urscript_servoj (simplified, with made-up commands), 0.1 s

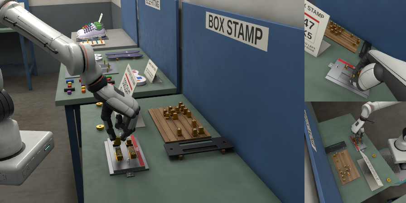R joints 18 0 117 14 53 -65, 533 -60 74, -18 4 -98, 94 31 -16, 1, tips 21 51 176, 23 84 178, 9 63 95, -14 59 84, -31 58 76. Torso joints 356. Base. Camera 810 -1025 563, -15 92 -35, 99 15 -4
servoj([0.3169, -0.0083, 2.0488, 0.2426, 0.9326, -1.1369])
rq_move(252)
set_thumb([0.021, 0.051, 0.176])
set_index([0.023, 0.084, 0.178])
set_middle([0.009, 0.063, 0.095])
set_ring([-0.014, 0.059, 0.084])
set_little([-0.031, 0.058, 0.076])
set_torso([0.356])
set_base([0.000, 0.000, 0.0000])

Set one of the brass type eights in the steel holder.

servoj([0.3175, -0.0022, 2.0432, 0.2360, 0.9445, -1.1437])
rq_move(255)
set_thumb([0.022, 0.055, 0.175])
set_index([0.023, 0.081, 0.177])
set_middle([0.009, 0.062, 0.094])
set_ring([-0.014, 0.060, 0.084])
set_little([-0.030, 0.058, 0.076])
